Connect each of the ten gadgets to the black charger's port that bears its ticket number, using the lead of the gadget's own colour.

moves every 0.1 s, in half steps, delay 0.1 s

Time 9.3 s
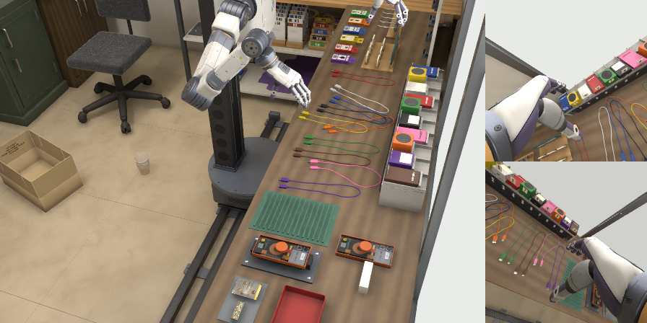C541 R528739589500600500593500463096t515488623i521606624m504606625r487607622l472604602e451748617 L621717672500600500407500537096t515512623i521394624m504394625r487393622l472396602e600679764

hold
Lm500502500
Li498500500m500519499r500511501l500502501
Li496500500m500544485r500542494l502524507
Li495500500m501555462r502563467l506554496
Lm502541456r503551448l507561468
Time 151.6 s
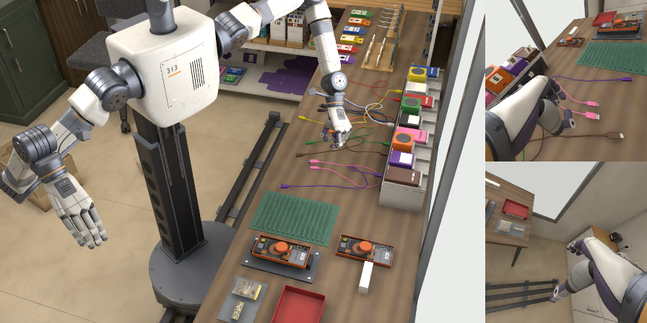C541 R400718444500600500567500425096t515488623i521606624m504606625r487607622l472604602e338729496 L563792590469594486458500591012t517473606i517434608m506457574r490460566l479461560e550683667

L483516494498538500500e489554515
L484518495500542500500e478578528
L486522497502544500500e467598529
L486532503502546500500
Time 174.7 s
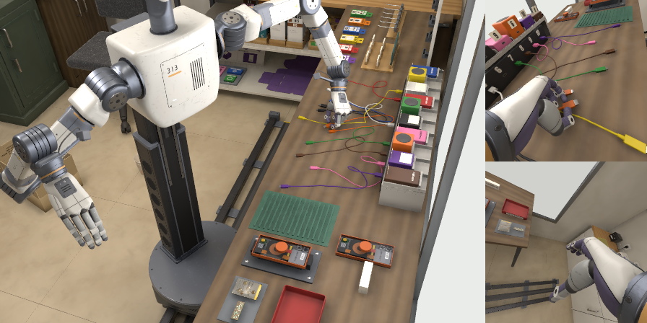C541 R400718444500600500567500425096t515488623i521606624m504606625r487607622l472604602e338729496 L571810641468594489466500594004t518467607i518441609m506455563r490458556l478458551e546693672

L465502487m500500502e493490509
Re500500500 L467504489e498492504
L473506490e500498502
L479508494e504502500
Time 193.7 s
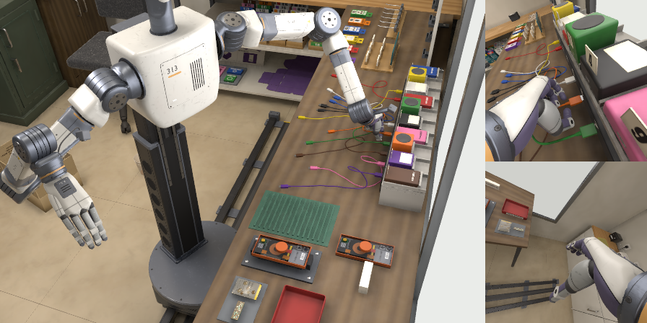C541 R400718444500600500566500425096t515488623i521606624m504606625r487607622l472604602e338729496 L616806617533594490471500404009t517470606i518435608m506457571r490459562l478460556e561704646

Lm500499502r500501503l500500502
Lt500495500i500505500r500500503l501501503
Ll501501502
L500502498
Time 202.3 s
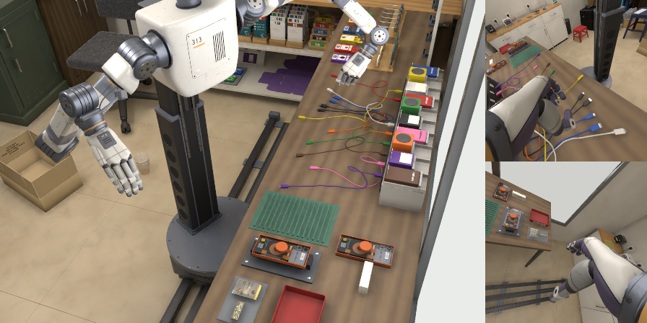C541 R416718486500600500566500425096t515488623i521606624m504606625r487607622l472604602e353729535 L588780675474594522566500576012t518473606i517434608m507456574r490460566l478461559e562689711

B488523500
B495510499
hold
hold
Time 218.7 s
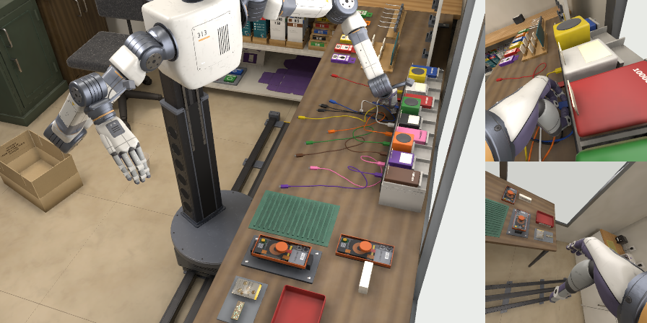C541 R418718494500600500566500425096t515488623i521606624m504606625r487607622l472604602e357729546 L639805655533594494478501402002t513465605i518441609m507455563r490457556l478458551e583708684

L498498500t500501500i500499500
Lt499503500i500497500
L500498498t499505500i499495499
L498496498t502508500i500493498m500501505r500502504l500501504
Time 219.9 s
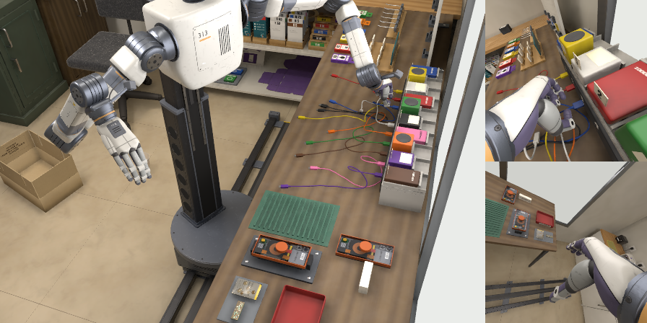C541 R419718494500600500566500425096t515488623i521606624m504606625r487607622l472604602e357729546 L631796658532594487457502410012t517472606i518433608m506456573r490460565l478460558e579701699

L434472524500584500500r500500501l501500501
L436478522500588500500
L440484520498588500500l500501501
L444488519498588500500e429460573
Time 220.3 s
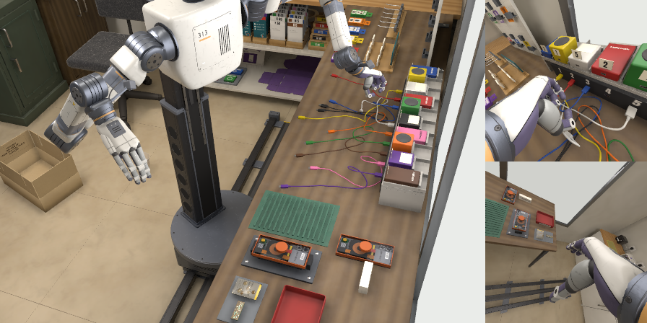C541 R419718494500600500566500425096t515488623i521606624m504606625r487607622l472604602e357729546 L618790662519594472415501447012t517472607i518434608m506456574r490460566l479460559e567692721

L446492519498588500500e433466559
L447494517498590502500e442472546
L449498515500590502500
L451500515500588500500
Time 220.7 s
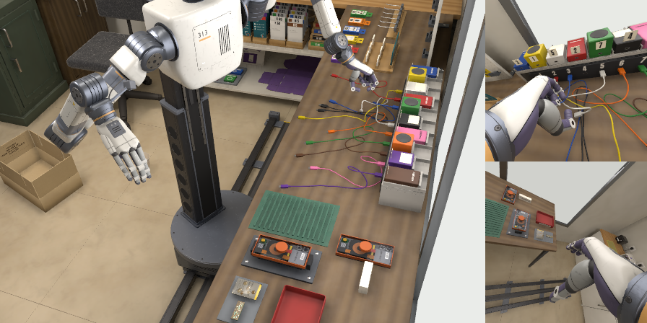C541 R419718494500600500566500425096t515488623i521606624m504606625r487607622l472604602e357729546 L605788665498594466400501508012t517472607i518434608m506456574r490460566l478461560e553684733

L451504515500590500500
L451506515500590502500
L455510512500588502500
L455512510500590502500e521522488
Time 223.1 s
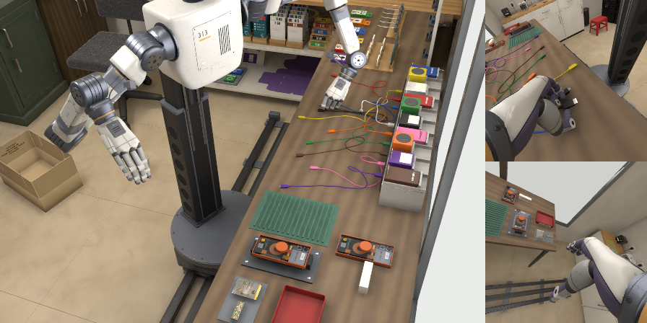C541 R419718494500600500566500425096t515488623i521606624m504606625r487607622l472604602e357729546 L571810675470594516548500588012t517472607i518434608m506457574r490460566l478461560e571696715

hold
L500502500
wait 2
Lt500495499i500505500
hold
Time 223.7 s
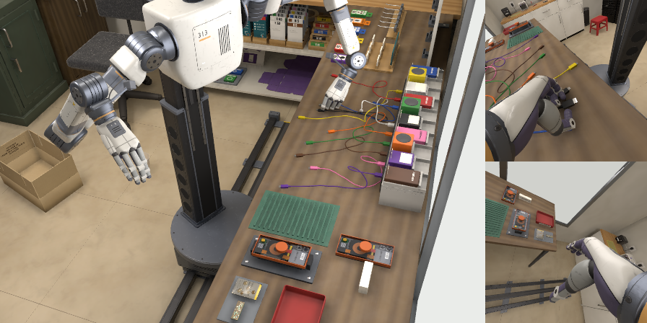C541 R419718494500600500566500425096t515488623i521606624m504606625r487607622l472604602e357729546 L571811675470594516548500588012t517472607i518434608m506456574r490460566l478461560e571696714

Lt500496500i500505500
Li501505500
Lt500499500i501505500
Lt500498500i501505500
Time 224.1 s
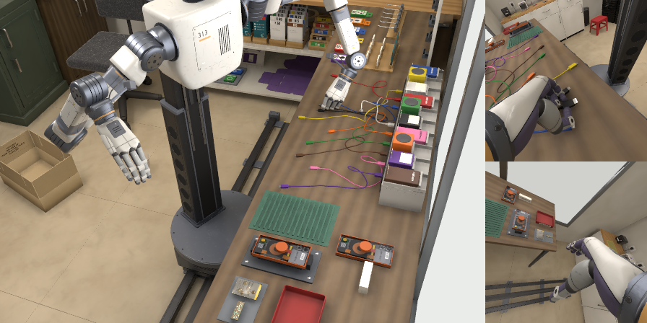C541 R419718494500600500566500425096t515488623i521606624m504606625r487607622l472604602e357729546 L571811675470594516548500588005t518468607i518439608m506457574r490460566l478461560e571696714

Lt500501499i500501499
Lt500497498i500503498m500500499r500500499l501500499
Lt501494496i501506496m500500497r500500497l501500497
Lt501493496
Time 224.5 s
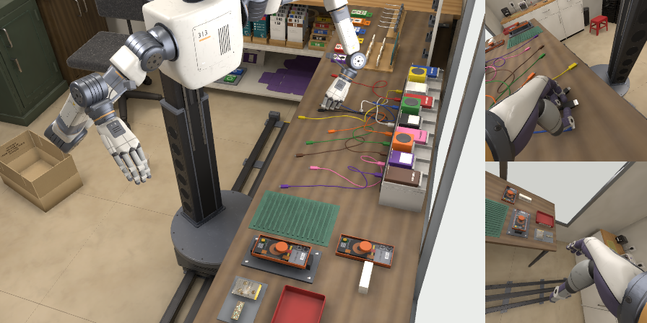C541 R419718494500600500566500425096t515488623i521606624m504606625r487607622l472604602e357729546 L571811675470594516548500588004t517468606i518441608m506457574r490460566l479461560e571696714

Lt501492496i502508496m500500497r500500497l501500497
Lm500500497r500500497l501499497
Lm500500497
Lt500495497i500506497m500500497r500500497l500500498
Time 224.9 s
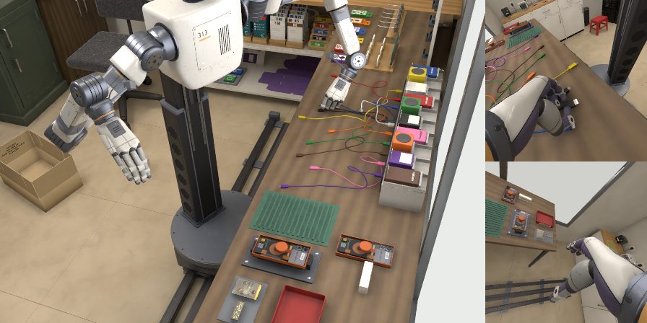C541 R419718494500600500566500425096t515488623i521606624m504606625r487607622l472604602e357729546 L571811675470594516548500588003t518467606i519441608m506456570r490460562l479461556e571697714

Lt500497498i499504498m500500497r500500497l500500498
Lm500500497
Lm500499498r500499498l500499499
hold
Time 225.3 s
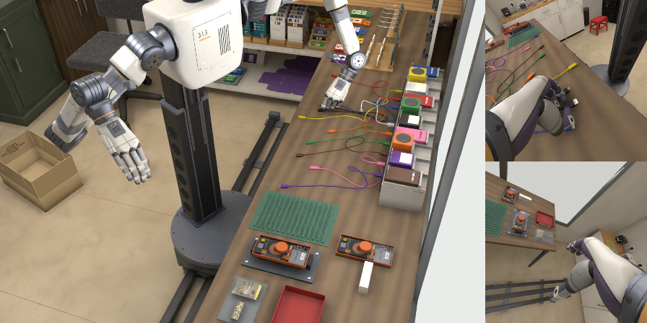C541 R419718494500600500566500425096t515488623i521606624m504606625r487607622l472604602e357729546 L571811675470594516548500588004t518467607i518441608m506456566r490460559l479460553e571696714

hold
Lr499499500l500499500
hold
L500498502
L500494502
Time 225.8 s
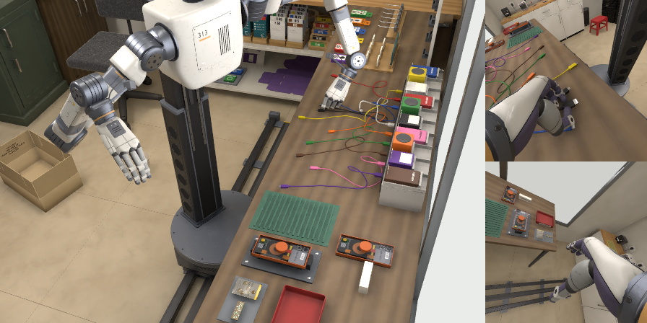C541 R419718494500600500566500425096t515488623i521606624m504606625r487607622l472604602e357729546 L571811675470594516548500588004t518467607i518441608m506455565r490458558l478459553e571696714

L499486506
L497480510
L494490521
L492506525
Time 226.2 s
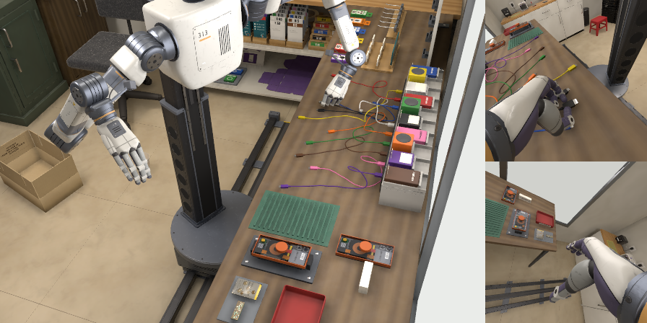C541 R419718494500600500566500425096t515488623i521606624m504606625r487607622l472604602e357729546 L571808677470594516548500588004t518467607i518441608m506455565r490458558l478459553e570695717

L494518523
L497520510
hold
L500504500
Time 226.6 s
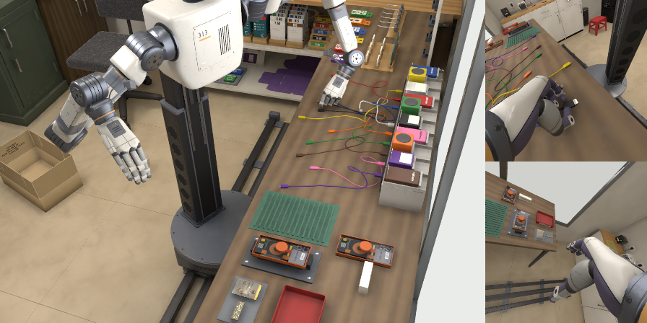C541 R419718494500600500566500425096t515488623i521606624m504606625r487607622l472604602e357729546 L570811680470594516548500588004t518467607i518441608m506455565r490458558l478459553e570695717

Lt499496498i501506498
Lm500500499r500499499l500500499
Li501506497
Lt500497499i501503499
Lt500499500i500501500m500500501r500501501l500500501
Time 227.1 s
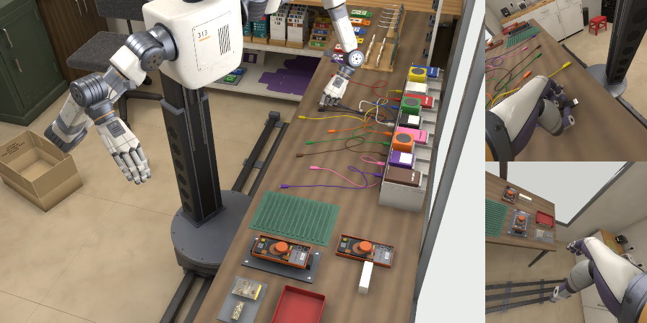C541 R419718494500600500566500425096t515488623i521606624m504606625r487607622l472604602e357729546 L570811680470594516548500588004t518468607i518441608m506455564r490458557l478459552e570696716

Lt500502500i500498500m500500501
Lt500505501i499495500
Lt500507501i499492500m500500502r500500502l501500501
Lt499503500i499494500m500501505r500500503l500500502
Li500497500m500501507r500500504l501502503
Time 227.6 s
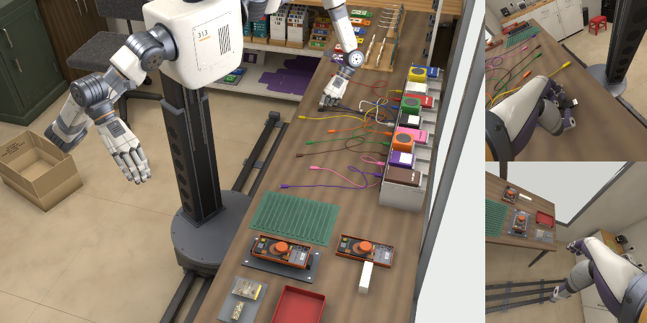C541 R419718494500600500566500425096t515488623i521606624m504606625r487607622l472604602e357729546 L570811681470594516548500588011t518472607i518436608m506456565r490459559l478459553e570696716

Lt499499499l501502503
Lm500500504r500500502l500500503
Lr500500502l500500502
L500502502500496500500r500500502l500500502
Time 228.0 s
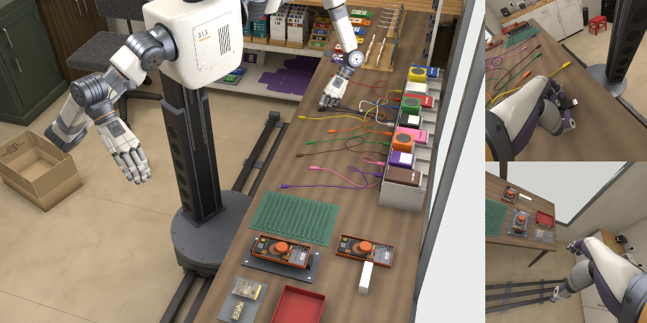C541 R419718494500600500566500425096t515488623i521606624m504606625r487607622l472604602e357729546 L570811680470594516548500588012t517473607i518433608m506457572r490459563l478461557e570696716

L502504504502488500500m500500501r500500502
L503504506502484500500l501500501
L502504502r500501501l501500501
L500504500r500501501
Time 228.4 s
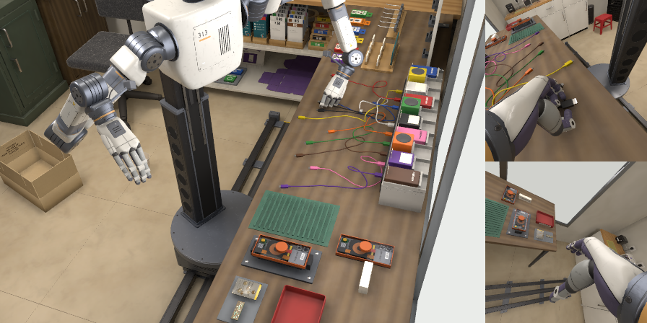C541 R419718494500600500566500425096t515488623i521606624m504606625r487607622l472604602e357729546 L570812681469594515542499591012t517473606i518433608m506457574r490459565l478461559e570696717

L500506500
L500506500
hold
Li499501500
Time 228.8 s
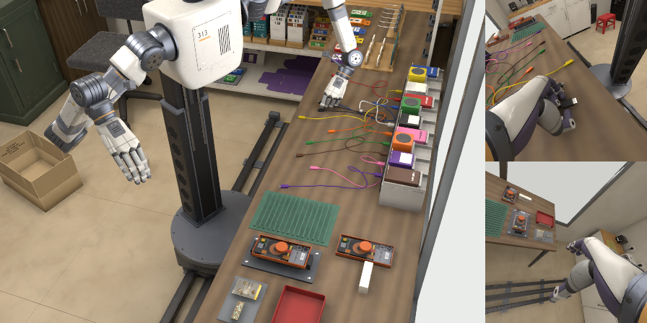C541 R419718494500600500566500425096t515488623i521606624m504606625r487607622l472604602e357729546 L570812681469594514541499591012t517473606i518433608m506457574r490460566l479461559e570696716

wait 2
Lt500495500i500505500
L502504500
hold
Li501504500
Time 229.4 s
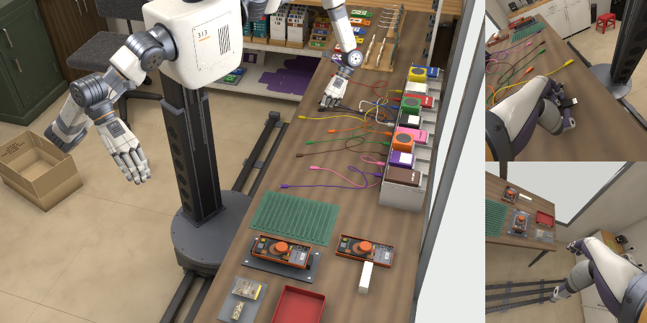C541 R418718494500600500566500425096t515488623i521606624m504606625r487607622l472604602e357729546 L570812681469594514541499591008t518470606i518437607m506457574r490460566l479461559e570696716

Li501504501
L500502502t499498501i500502501
Lt500500499i500501499
L500504502t500497498i500503498m500500497r500500497l500500498
Lt501495497i501506496
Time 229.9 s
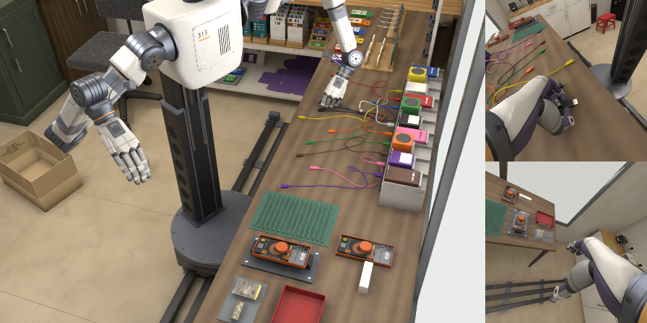C541 R419718494500600500566500425096t515488623i521606624m504606625r487607622l472604602e357729546 L570812681469594514541500591005t518468606i518439608m506457574r490460566l479461559e570696716

Li501505498m500500497r500500497l501500497
Li501506497m500500497r500500497
L500504502m500500497l501499498
Lt500494497i501508497m500500497r500500497l500500498
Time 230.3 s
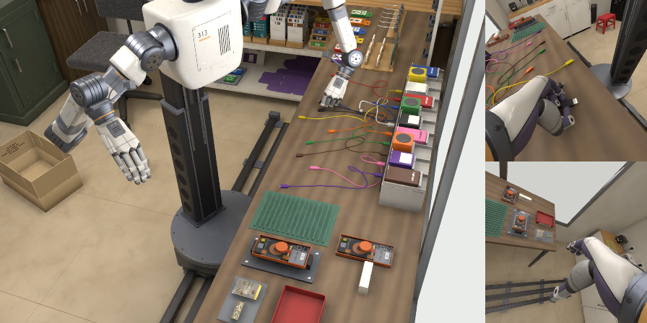C541 R419718494500600500566500425096t515488623i521606624m504606625r487607622l472604602e357729546 L570812681469594514541500591004t518467605i518440607m506457570r490460562l479461556e570696716

Lm500500497l500500498
Lm500500497r500499497l500500498
hold
Lm500500497r500499498l500499498
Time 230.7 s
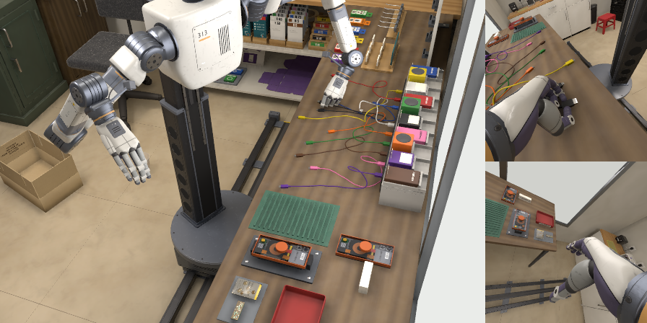C541 R418718494500600500566500425096t515488623i521606624m504606625r487607622l472604602e357729546 L570812681469594514541500591004t519467606i518440607m506456566r490459559l479460554e570696716

hold
Lm500499498r500499498l500499498
hold
hold
L500498500r499499499
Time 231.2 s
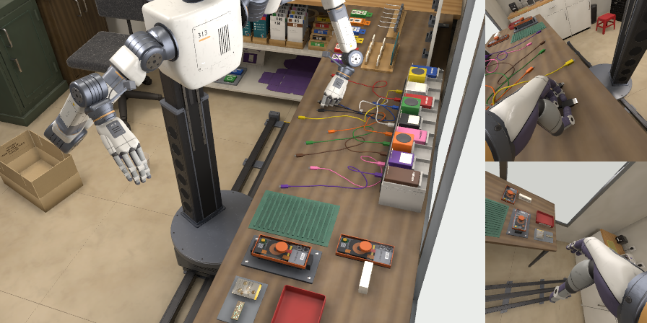C541 R418718494500600500566500425096t515488623i521606624m504606625r487607622l472604602e357729546 L570812681469594514541500591004t519467606i518440607m506456563r490458556l478459551e570696716

L500492502
L500484502t499495498i501507497l500499500
L500476500500498500500t499497499i501504498r500499500
L500470498500492500500t500498499
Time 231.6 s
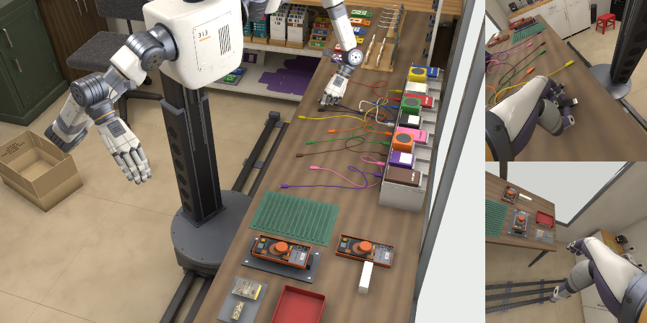C541 R419718494500600500566500425096t515488623i521606624m504606625r487607622l472604602e357729546 L570810681469594514541499591004t518467606i518440608m506456563r490458556l478458551e569695718

L502466498500482500500t500498499m500500501r500500501l501501501
L508462497500468500500
L515458493500452500500m500500502r500501501l501501501
L525458486498434500500
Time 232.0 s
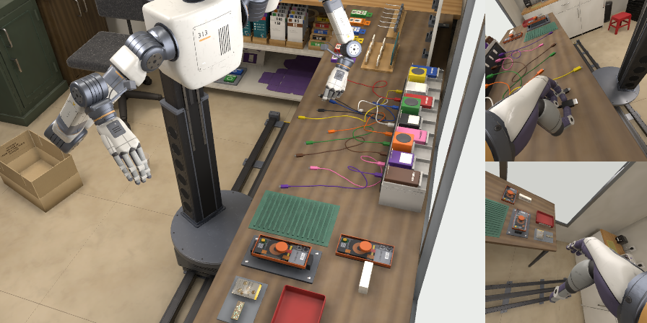C541 R419718494500600500566500425096t515488623i521606624m504606625r487607622l472604602e357729546 L572803680467594509525499597004t518467606i518440608m506456564r490458557l478459552e564691724

L530462479498422500500
L534472477500416500500
L536480476500414500500t500497499i501505498m500500499r500499500
L538486474500412498500t500496498i501506497r500499499l500499499
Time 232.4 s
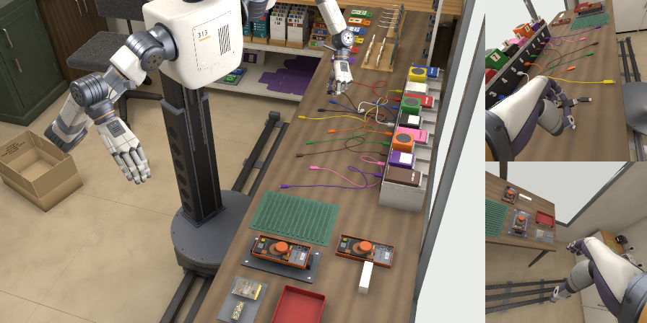C541 R419718494500600500566500425096t515488623i521606624m504606625r487607622l472604602e357729546 L578796675467594490469500595004t518467606i518440608m506456565r490458557l479459552e555685732

L538492472500414498500t500495498m500500498
L539496470500412498500t500494497i501507496
L539500470500414498500i501508496
L539502470500414498500m500499499e448572527
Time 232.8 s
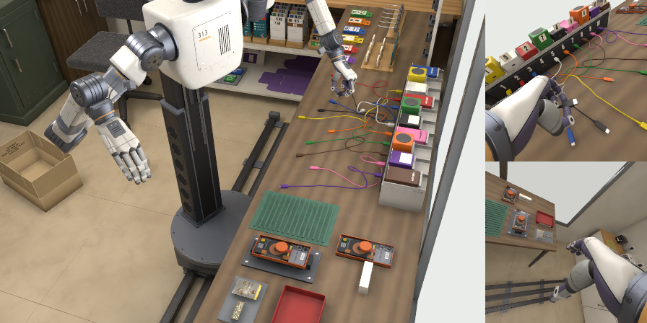C541 R419718494500600500566500425096t515488623i521606624m504606625r487607622l472604602e357729546 L587794669480594473419500559004t518467606i518440608m506456563r490457556l478458551e546686738

L539504470500418500500e471574511
L536504474502432498500e527530483
L530504479502446498500e567490463
L526504481502456498500e580478452
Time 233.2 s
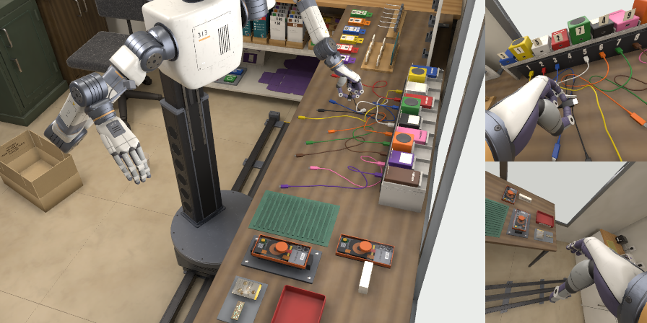C541 R418718494500600500566500425096t515488623i521606624m504606625r487607622l472604602e357729546 L594795663497594466400500510004t518467606i518440608m506455562r490457556l478458551e542697740

L524506482500456498500i501507496e581482444
L532508477500444498500t500495498i501506497r500499499e600486416
L543510470502426498500i501507496e617490382
Re502502500 L553516461502418500500t500494497i501508496e610510369
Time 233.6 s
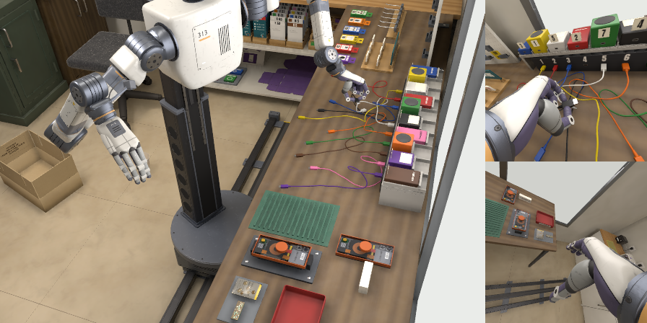C541 R418718494500600500566500425096t515488623i521606624m504606625r487607622l472604602e357729546 L601796659510594467404501473005t518467606i518440608m506455562r490457556l478458551e560694728

L554520459502416500500e583530378
L550526459502416500500e560550388
L555524461502420500500e543554399
L551524465500434500500e526552417
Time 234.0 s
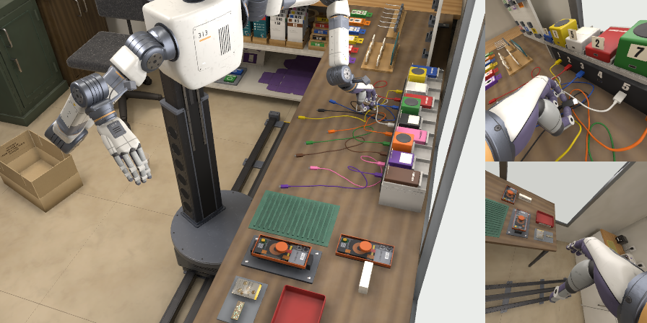C541 R419718494500600500566500425096t515488623i521606624m504606625r487607622l472604602e357729546 L613800651527594480435502424004t518467606i518440608m506455562r490457556l478458551e578699703

L547522471500448500500e514548436
L538518480500462500500e506542455
L527512487500476500500e501530472
L514506495500488500500
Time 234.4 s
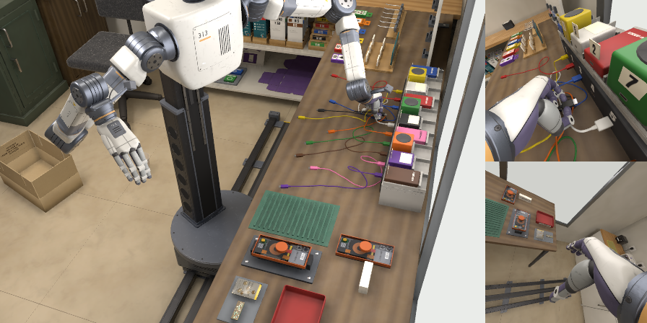C541 R419718494500600500566500425096t515488623i521606624m504606625r487607622l472604602e357729546 L622805646532594490465502406004t518467606i518440608m506455562r490457556l478458551e582709689

L506502497t500496498i501506497
Lt500498499i501504498
Lm500501501r500501501
Lm500501502l501501501
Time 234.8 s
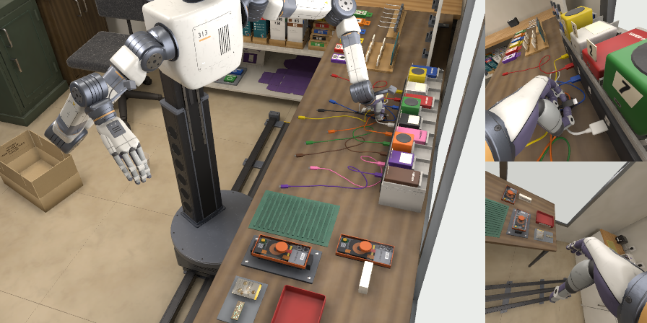C541 R419718494500600500566500425096t515488623i521606624m504606625r487607622l472604602e357729546 L623805646533594491469502405005t518467606i518440608m506455562r490457556l478458551e582711687

Lr500501502
hold
L504498500t500497499i501505498
L514498495502498500500i501505497r500499499
L521498490502496498500m500500499l500499499
